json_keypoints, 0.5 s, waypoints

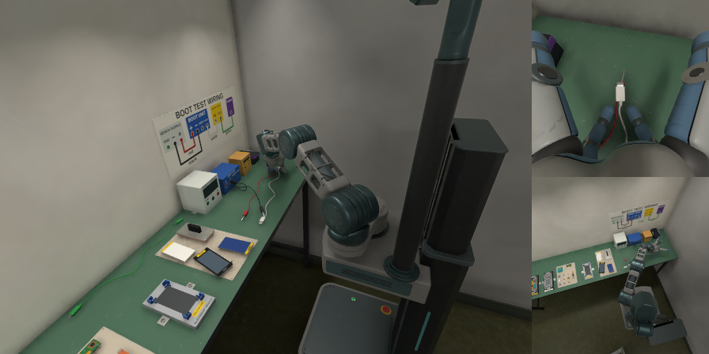R 521 -318 33, 16 -65 -74, -81 34 -47, 136, tips 0 -126 136, 126 0 136, 0 29 158, -29 0 158. Base. Camera 6 752 635, 42 -76 -49, -89 -44 -9
{"arm": {"points": [501.0, -240.2, 121.9, 584.0, -344.4, 69.5, 457.1, -291.6, -4.2], "thumb": [0.0, -126.2, 135.9], "index": [125.6, 0.0, 136.1], "middle": [0.0, 28.8, 157.6], "ring": [-29.0, 0.0, 158.0]}, "base": [0.0, 0.0, 0.000]}

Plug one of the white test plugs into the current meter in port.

{"arm": {"points": [501.0, -241.2, 121.3, 581.3, -344.1, 66.9, 459.5, -292.9, -3.6], "thumb": [0.0, -126.0, 136.1], "index": [125.7, 0.0, 136.2], "middle": [0.0, 22.8, 158.6], "ring": [-23.0, 0.0, 159.0]}, "base": [0.2, 0.0, 0.001]}
